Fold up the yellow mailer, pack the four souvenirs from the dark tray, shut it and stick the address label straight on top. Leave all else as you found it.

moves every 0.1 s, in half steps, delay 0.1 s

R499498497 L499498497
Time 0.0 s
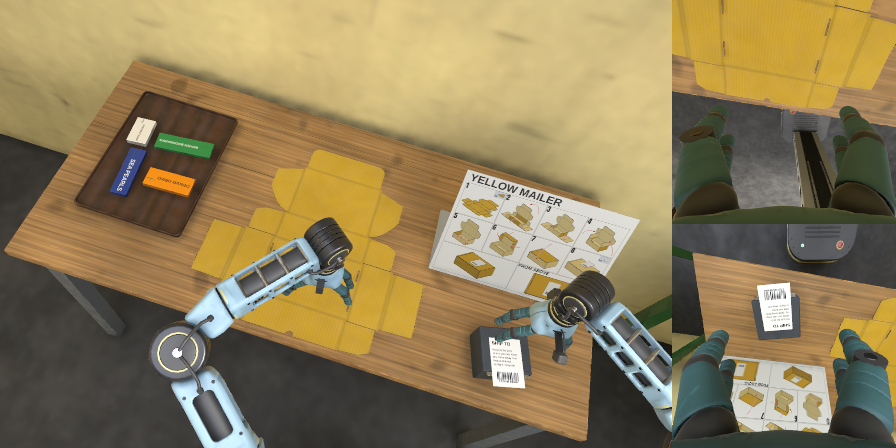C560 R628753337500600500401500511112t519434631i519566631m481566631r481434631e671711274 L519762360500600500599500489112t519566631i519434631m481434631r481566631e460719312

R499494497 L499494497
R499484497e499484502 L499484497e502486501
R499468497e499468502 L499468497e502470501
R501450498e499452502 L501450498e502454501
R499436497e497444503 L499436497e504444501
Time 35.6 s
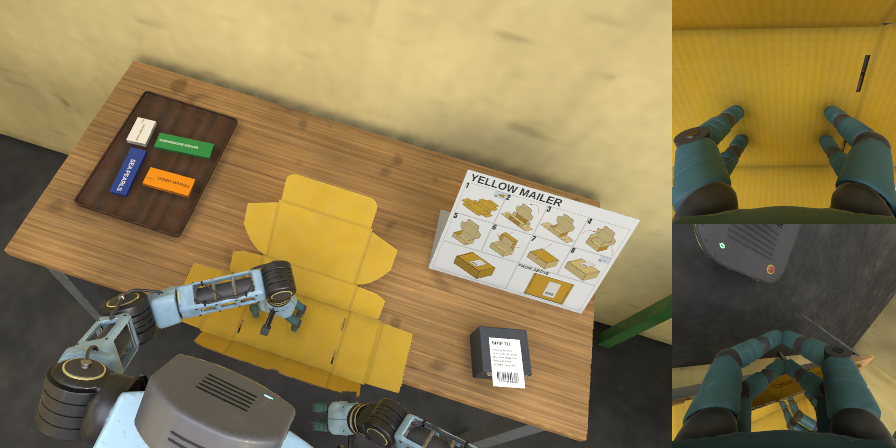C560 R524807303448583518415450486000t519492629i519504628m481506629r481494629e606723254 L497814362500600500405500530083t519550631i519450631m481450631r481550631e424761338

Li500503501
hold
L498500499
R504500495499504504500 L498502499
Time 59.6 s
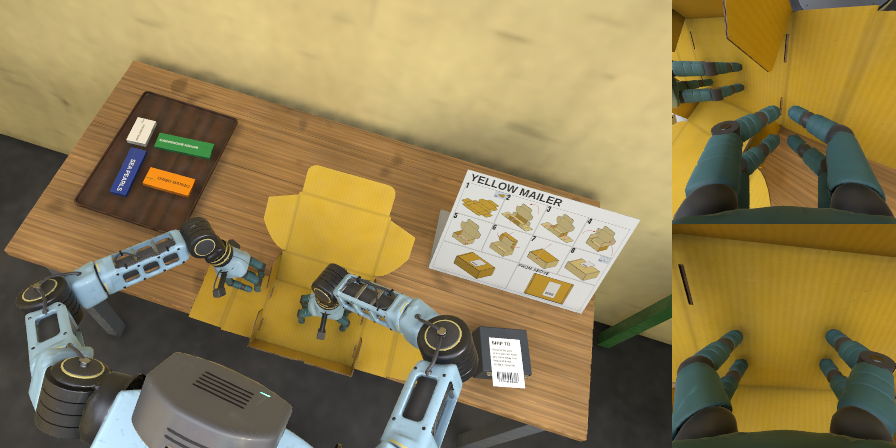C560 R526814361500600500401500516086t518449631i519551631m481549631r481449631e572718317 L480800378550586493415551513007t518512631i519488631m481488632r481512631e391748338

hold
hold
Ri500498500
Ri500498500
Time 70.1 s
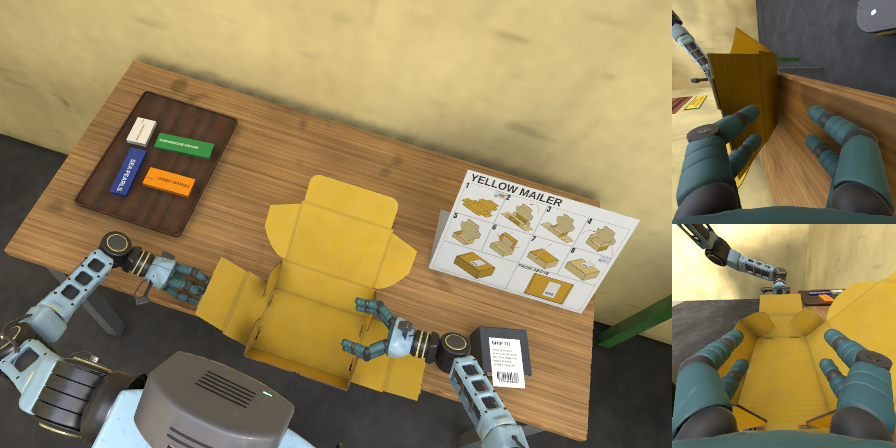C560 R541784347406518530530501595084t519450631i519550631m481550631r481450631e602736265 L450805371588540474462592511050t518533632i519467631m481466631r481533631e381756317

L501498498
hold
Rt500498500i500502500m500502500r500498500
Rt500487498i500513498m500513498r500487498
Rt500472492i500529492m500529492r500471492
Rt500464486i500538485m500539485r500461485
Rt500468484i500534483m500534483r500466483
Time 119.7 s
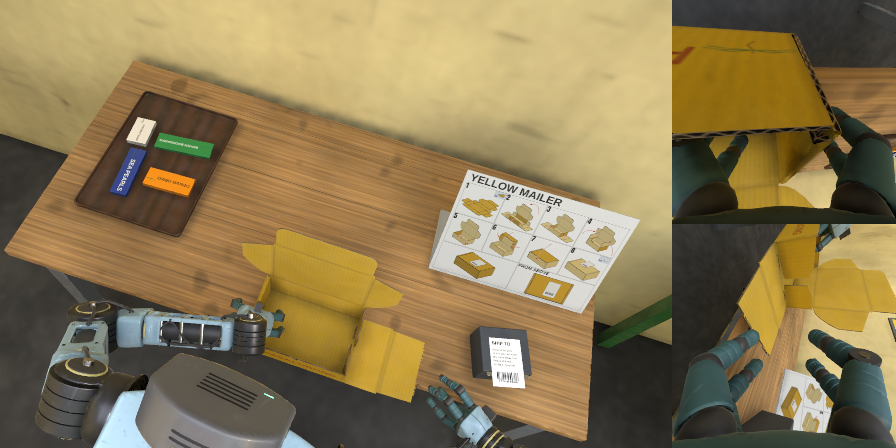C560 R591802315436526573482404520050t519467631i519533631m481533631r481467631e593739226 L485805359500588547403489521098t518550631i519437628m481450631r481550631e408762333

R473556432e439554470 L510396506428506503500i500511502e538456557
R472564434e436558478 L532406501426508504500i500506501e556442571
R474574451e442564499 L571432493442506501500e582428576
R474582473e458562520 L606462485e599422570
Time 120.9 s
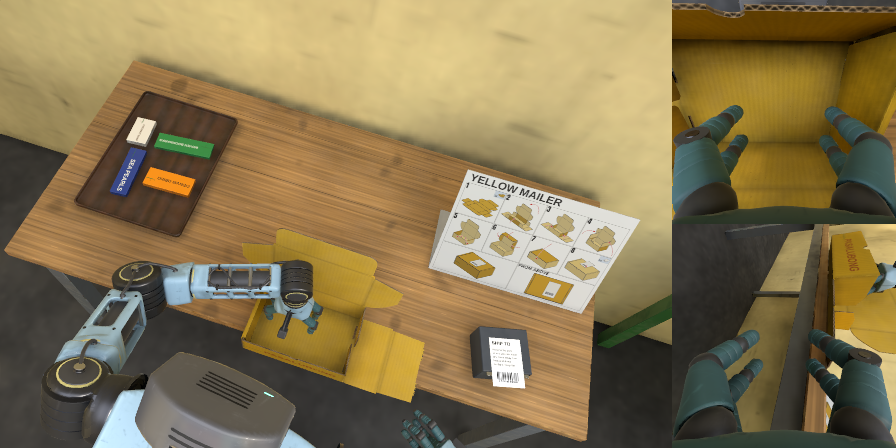C560 R582832302436526573483403519050t519467631i519533631m481533631r481467631e576762230 L506801357500600500404500529085t518550631i519450631m481450631r481550631e430748349

hold
R498498499500500500500
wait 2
L501528498
R501498498 L503554499
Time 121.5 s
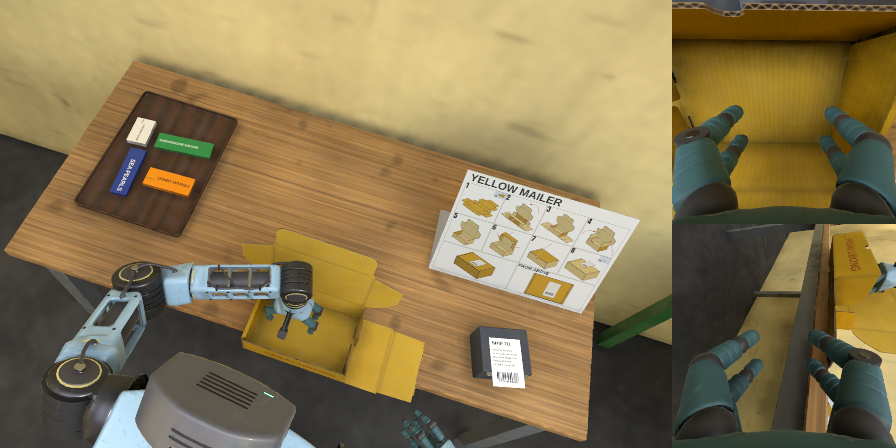C560 R582832302436526572483403519050t519467631i519533631m481533631r481467631e576762231 L506801357500600500404500529085t518550631i519450631m481450631r481550631e430749348

L503568499
R503498499 L501562498
L498550499
R499498504 L496540499
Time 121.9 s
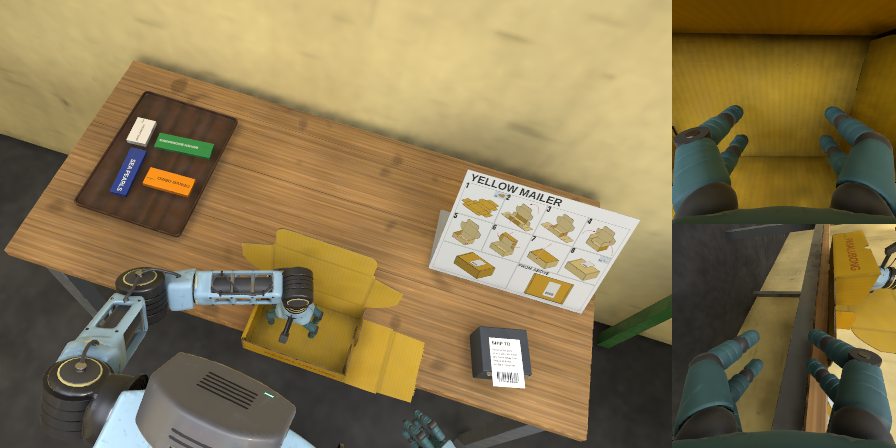C560 R583832302436526572483403519050t519467631i519533631m481533631r481467631e576762231 L507810357500600500404500529085t518550631i519450631m481450631r481550631e431751346

R481498523 L496526499
R463494541
R460470549498498499500
R466438538497496497500 Lt501500501
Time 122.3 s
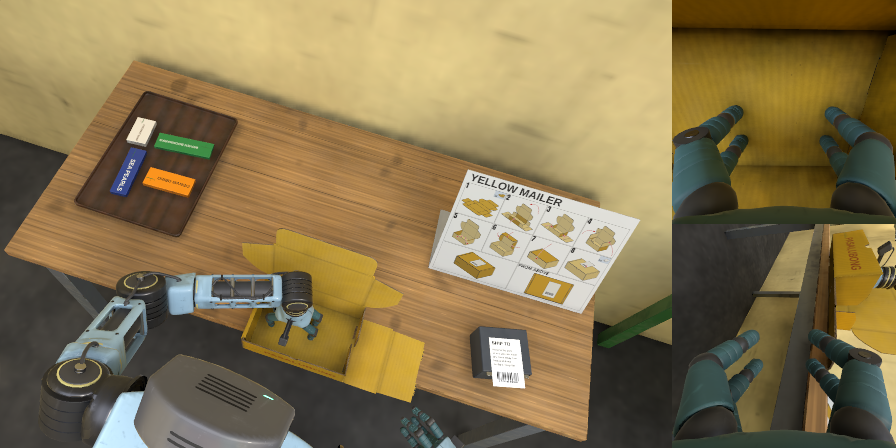C560 R581832305436526572483403519050t519467631i519533631m481533631r481467631e575762231 L507814357500600501404500529085t518550630i519450631m481450631r481550631e432752346

R475406525497490497500e526446444
R479386516496482494500 Lt501499501
R475382514494464493500 Li500500501
R472386517491448490500
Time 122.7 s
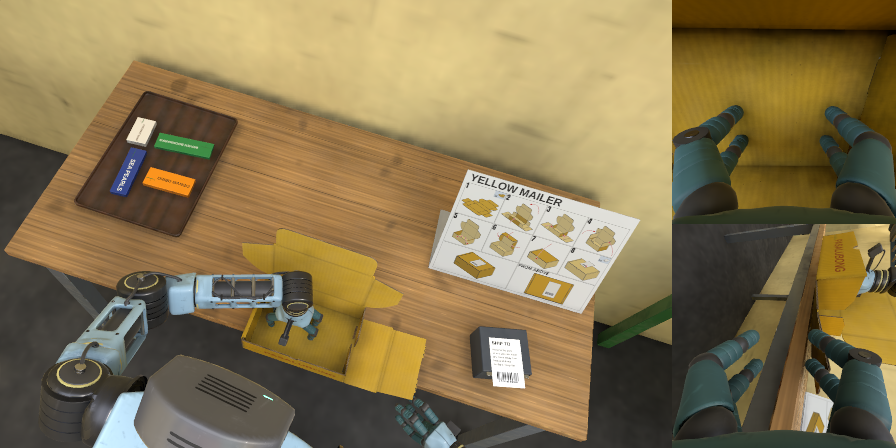C560 R576820310434529569480404521050t519467631i519533631m481533631r481467631e578756224 L507814357500600500404500529085t518551631i519450631m481450631r481550631e432752346

R475402520489434483500e586432544 Li500500501
R477416526487428478500 Lm500499501
R479426537487426472500
R478430552487432467500m500502501
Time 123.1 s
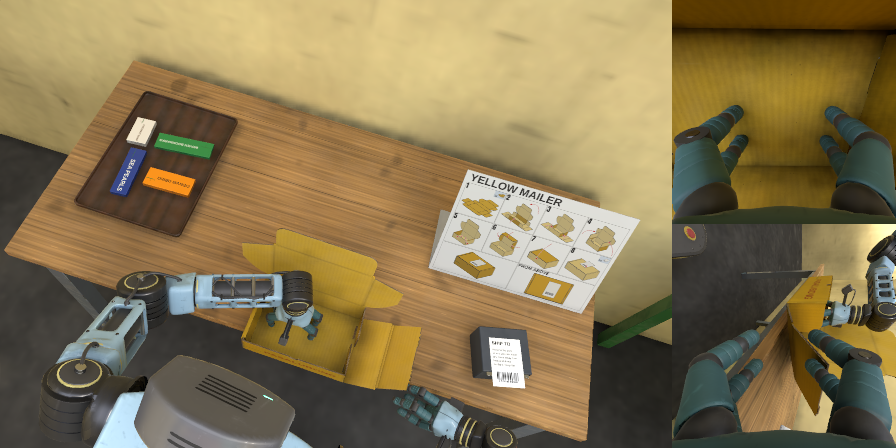C560 R572804312418538543466408517050t519467631i519533631m481532631r481467631e591745227 L507814357500600500404500529084t519550631i519450631m481450631r481550631e432752346

R472432568487452461500
R463432584487476454500m500503501
R450436597488496448500 Lr500499501
R441442599487508444500 Lm500498500
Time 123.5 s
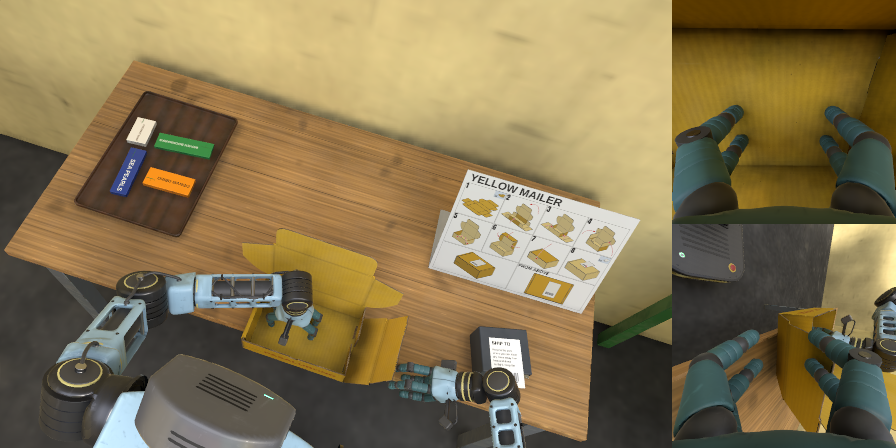C560 R567793321419557514443418510050t519467631i519533631m481532631r481467631e599740241 L507814357500600500404500529084t519550631i519450631m481450631r481550631e431752346

R434452588489516444500m500503500
R433460573490522449500
R450474547494520466500 Lt500499501
Li500501500
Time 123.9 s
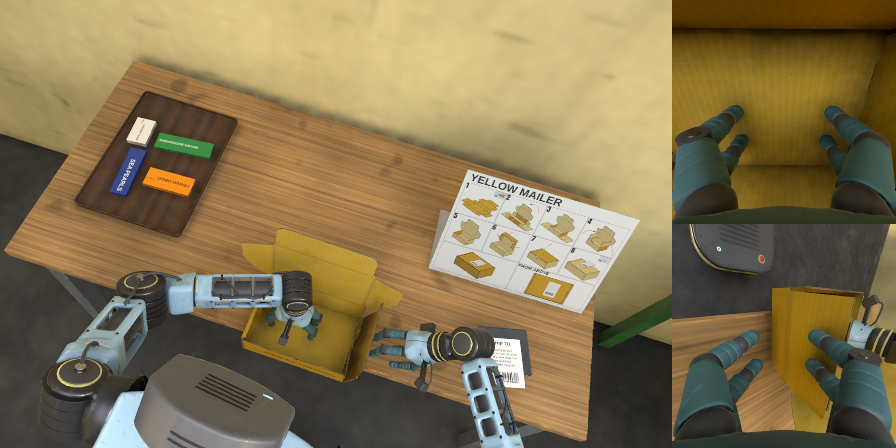C560 R557786335442580513422440519050t519467631i519533631m481533631r481467631e600741253 L507814357500600500404500529084t519550631i519450631m481450631r481550631e432752346

R488494508500506494500
hold
Lt500498500i500504500m500503500r500496500
Lt500494500i500510501m500510501r500490501
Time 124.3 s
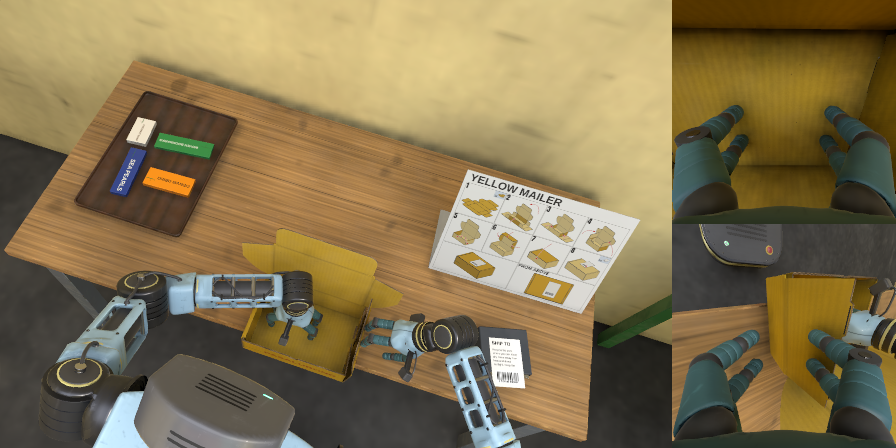C560 R554784338449585515419447524050t519467631i519533631m481533631r481467631e600742256 L507814357500600500404500529084t519550632i519450631m481450631r481550632e432752346

R485498505497500490500 Lt500489500i500517500m500517500r500483500
R462494511490500470500 L496516499i500516500m500515500r500484500
R439500519484500453500m500501500 Lt500493501i500511501m500510501r500488501
R424512524481500439500 Lt500498501i500504501m500503501r500496501
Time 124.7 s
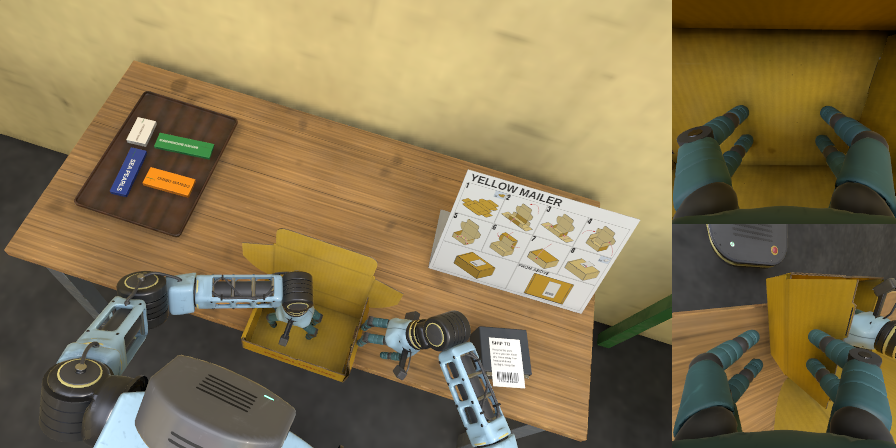C560 R551784339456589512415455525050t519467631i519533631m481534631r481467631e599743259 L507814357500600501404500529072t519545631i519457631m481457631r481544631e432752346

R426532525482500435500 Lt500501501i500500501m500499501r500500501
R436554522482500435500m500502500 Lt500502500i500498500m500498500r500501500
R456574515486500447500 Li500497500m500496500r500503500
R476588508491500467500 Lt500503500i500496500
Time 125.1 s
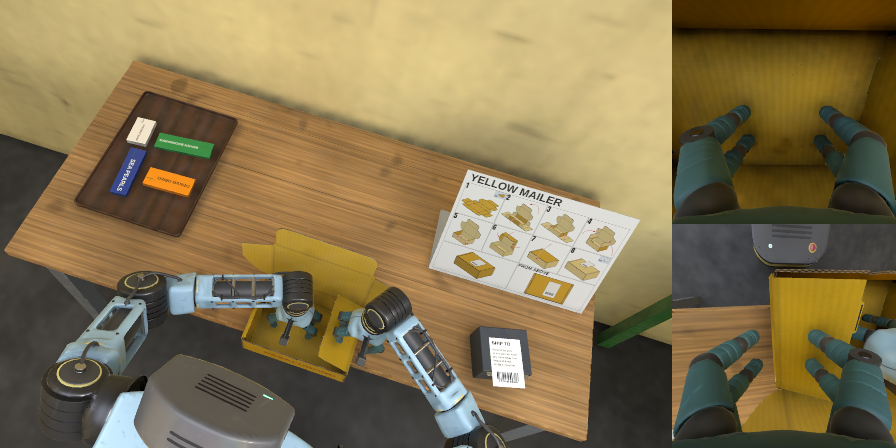C560 R541790342490599503405489528050t519467631i519533631m481532631r481467631e591750278 L507814357500600501404500529072t519545632i519457631m481458631r481543632e432752346

R491592501 Lm500495500r500504500
R498588499 Lt500504500i500495500
R499572497m500500501 Lr500505500
Rm500499500 Lm500494500
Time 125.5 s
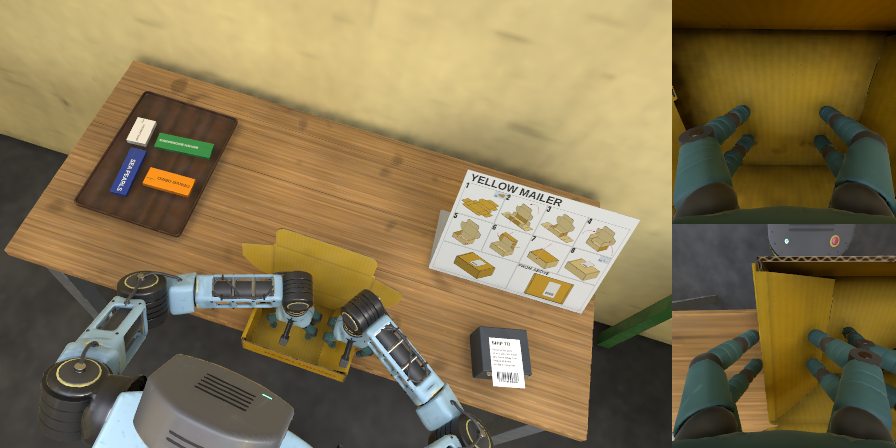C560 R539804343500600500404500529050t519467631i519533631m481534631r481467631e585754283 L507814357500600500404500529072t519545632i519457631m481457631r481543632e432752346

Ri500500501
Li500496500
hold
R500504500m500499500
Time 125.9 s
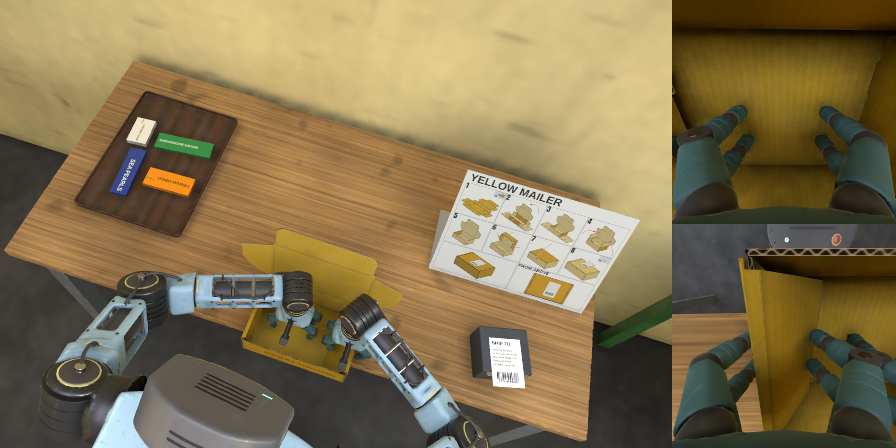C560 R539807343500600500404500528051t519467631i519534631m481534631r481467631e585755282 L507814357500600501404500529075t519545631i519454631m481457631r481545632e432752346

Rt500505500m500499500r500505500 Lr500503500
R503502499i500500499m500500501 Li500498500
R504502500t500505500m500501500r500505500
R507502498t500505500m500500501r500506500
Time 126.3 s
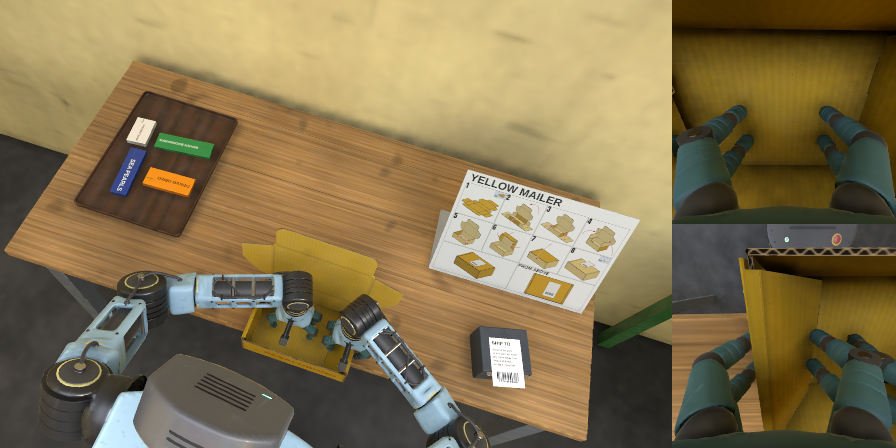C560 R539808343500600501404500528048t519471631i519535631m481534631r481471631e585755281 L507814357500600500404500529075t519545631i519453631m481457631r481547632e432752346

R507502498t500505500m500499500r500506500
R507502498t500505500i500500501m500499500r500506500
R507502498t500505500i500500501m500500499r500506500
R507502498t500505500r500506500
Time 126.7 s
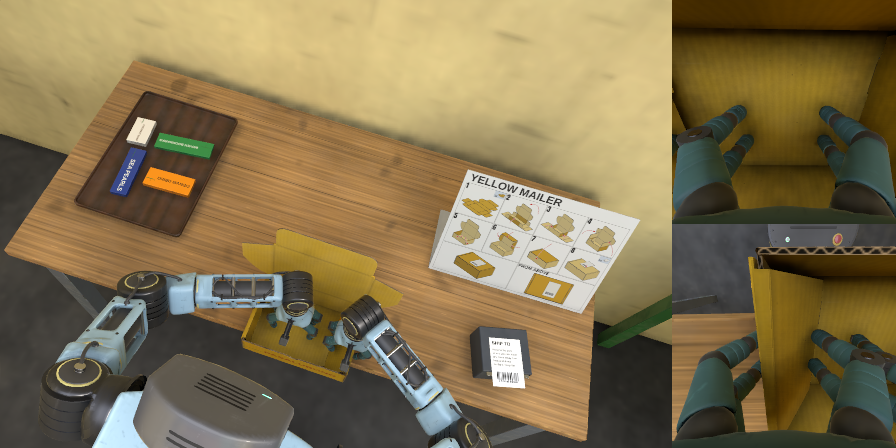C560 R540808343500600501404500528044t519476631i519536631m481536632r481477631e585755281 L507814357500600500404500529076t519545631i519453631m481457631r481547632e432752346

R507502498t500505500r500506500
R507502498t500505500i500500499m500499500r500506500
R507502498t500505500i500500499m500499500r500506499
R507502498t500505500i500500499r500500499
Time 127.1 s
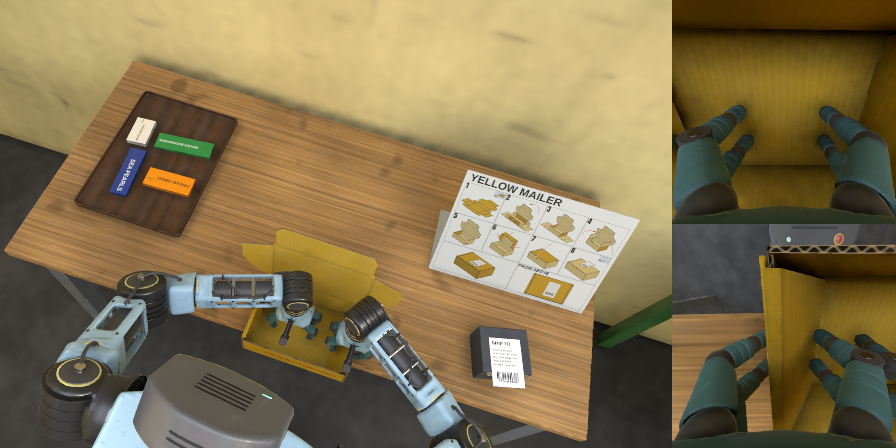C560 R542808342500600500404500528040t519482631i519539631m481538631r481483632e586755280 L507814357500600500404500529076t519545631i519453631m481457631r481548632e432752346

R507502498t500505500m500499500
R507500498t500505500m500499500r500498500
R507500498t500503500i500499500m500499500
R505502498t500510495i500480497m500480497r500517493
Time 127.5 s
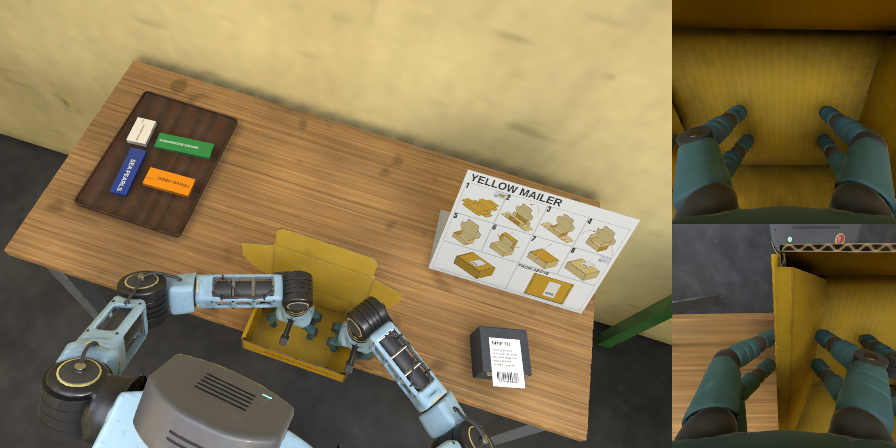C560 R543808342500600500404500528036t519488631i519540631m481540631r481482631e587754279 L507814357500600500404500529076t519545631i519453631m481457631r481548632e432752346

R505502498t500520488i500462490m500462489r500533482
Rt500526482i500451480m500451480r500541471
Ri500463484m500463484r500531477
Rt500521486i500467486m500467486
